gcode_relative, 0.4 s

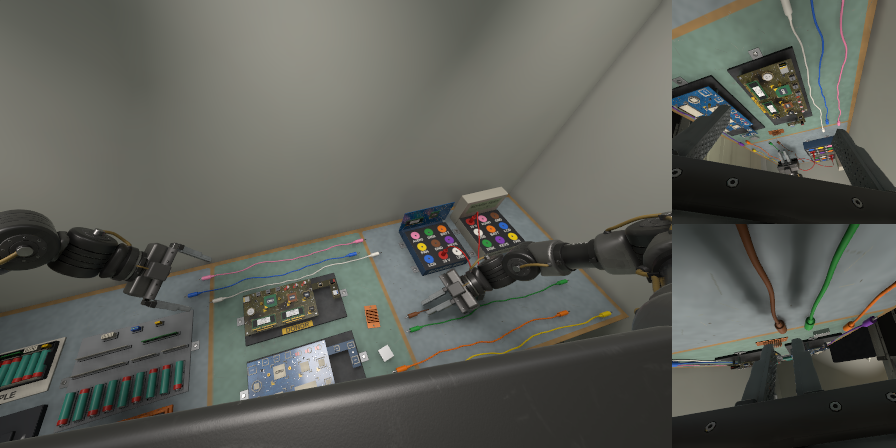R 324 -313 46, -15 81 -57, -98 -18 0, 18. L 420 290 204, 0 -57 -82, 90 -35 24, 110. Base. Head -9 53. Camera 124 -11 765, 60 -9 -80, -15 -99 0

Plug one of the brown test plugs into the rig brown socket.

T1 G91 G1 X-2.0 Y14.5 Z-12.3
